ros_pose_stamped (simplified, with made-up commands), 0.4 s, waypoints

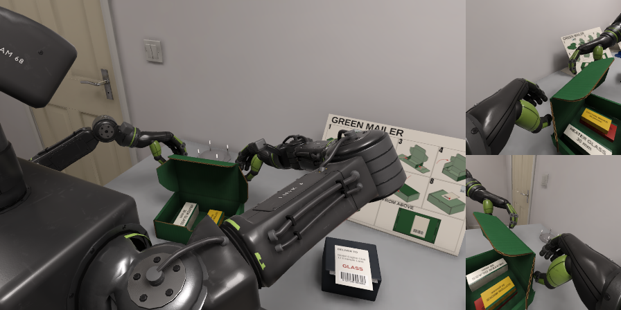R 583 -43 981, -12 53 -84, 74 62 28, 35, tips 14 22 124, 21 72 125, 4 72 125, -13 72 122, -28 74 109. L 544 151 984, 9 -53 -84, -92 29 -28, 30, tips 14 -26 124, 21 -70 125, 4 -71 125, -12 -72 122, -28 -74 110. Base. Camera -121 -380 1488, 77 40 -50, 45 -89 -1
right_pose: {position: {x: 0.5834, y: -0.0432, z: 0.9808}, orientation: {x: -0.373, y: -0.883, z: -0.229, w: 0.167}}
right_gripper: {position: 0.0351}
right_thumb: {thumb_x: 0.0143, thumb_y: 0.0215, thumb_z: 0.1243}
right_index: {index_x: 0.0207, index_y: 0.0717, index_z: 0.1252}
right_middle: {middle_x: 0.0042, middle_y: 0.0717, middle_z: 0.1250}
right_ring: {ring_x: -0.0129, ring_y: 0.0723, ring_z: 0.1217}
right_little: {little_x: -0.0277, little_y: 0.0743, little_z: 0.1092}
left_pose: {position: {x: 0.5440, y: 0.1507, z: 0.9838}, orientation: {x: 0.538, y: -0.795, z: 0.254, w: 0.117}}
left_gripper: {position: 0.0296}
left_thumb: {thumb_x: 0.0140, thumb_y: -0.0260, thumb_z: 0.1235}
left_index: {index_x: 0.0213, index_y: -0.0700, index_z: 0.1250}
left_middle: {middle_x: 0.0042, middle_y: -0.0713, middle_z: 0.1252}
left_ring: {ring_x: -0.0121, ring_y: -0.0722, ring_z: 0.1215}
left_little: {little_x: -0.0279, little_y: -0.0743, little_z: 0.1096}
base: {forward: 0.0000, left: 0.0000, turn_left: 0.000}

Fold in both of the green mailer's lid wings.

right_pose: {position: {x: 0.5554, y: -0.0396, z: 0.9673}, orientation: {x: -0.353, y: -0.890, z: -0.269, w: 0.108}}
right_gripper: {position: 0.0337}
right_thumb: {thumb_x: 0.0154, thumb_y: 0.0226, thumb_z: 0.1245}
right_index: {index_x: 0.0206, index_y: 0.0714, index_z: 0.1252}
right_middle: {middle_x: 0.0042, middle_y: 0.0714, middle_z: 0.1250}
right_ring: {ring_x: -0.0124, ring_y: 0.0716, ring_z: 0.1217}
right_little: {little_x: -0.0272, little_y: 0.0736, little_z: 0.1092}
left_pose: {position: {x: 0.5201, y: 0.1360, z: 0.9696}, orientation: {x: 0.520, y: -0.806, z: 0.279, w: 0.049}}
left_gripper: {position: 0.0352}
left_thumb: {thumb_x: 0.0153, thumb_y: -0.0214, thumb_z: 0.1243}
left_index: {index_x: 0.0213, index_y: -0.0716, index_z: 0.1251}
left_middle: {middle_x: 0.0041, middle_y: -0.0712, middle_z: 0.1252}
left_ring: {ring_x: -0.0122, ring_y: -0.0721, ring_z: 0.1216}
left_little: {little_x: -0.0278, little_y: -0.0742, little_z: 0.1096}
base: {forward: 0.0000, left: -0.0001, turn_left: 0.000}
